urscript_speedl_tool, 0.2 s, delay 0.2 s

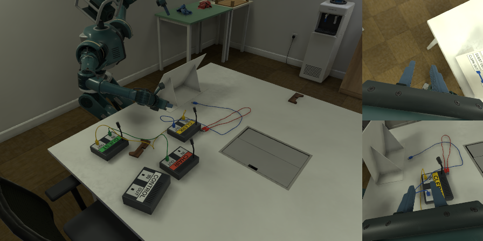R -72 760 1166, 50 59 63, 78 0 -62, 35. L -103 550 2140, 41 91 6, 15 0 -99, 35. Base. Camera 983, 0 60 80, 100 0 0

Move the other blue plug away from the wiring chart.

speedl(in_tool([0.000, 0.000, 0.000, 0.00, 0.00, 0.00]), a=5) # right
rq_move(174) # right
speedl(in_tool([0.000, 0.000, 0.000, 0.00, 0.00, 0.00]), a=5) # left
rq_move(174) # left
set_base([0.056, 0.013, 0.43])
